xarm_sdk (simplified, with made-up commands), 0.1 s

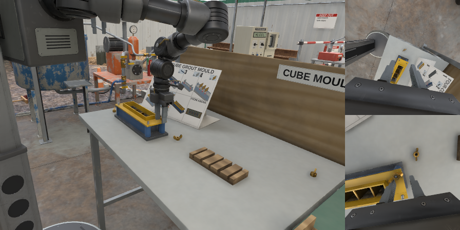R 403 -259 908, 0 0 -100, -28 -96 0, 37. L 446 180 1234, 0 0 -100, 100 -8 0, 40. Base. Camera -309 -849 1277, 75 56 -36, 61 -79 4
right.set_servo_cartesian([403.1, -259.1, 907.6, 179.8, 0.0, -16.3])
right.set_gripper_position(289)
left.set_servo_cartesian([446.4, 180.2, 1233.5, -179.9, 0.1, 85.3])
left.set_gripper_position(311)
base.move(0.0, 0.0, 0.0)

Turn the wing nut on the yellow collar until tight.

right.set_servo_cartesian([431.7, -262.0, 908.4, 180.0, 0.0, -16.3])
right.set_gripper_position(291)
left.set_servo_cartesian([446.3, 180.1, 1233.6, -179.9, 0.1, 85.3])
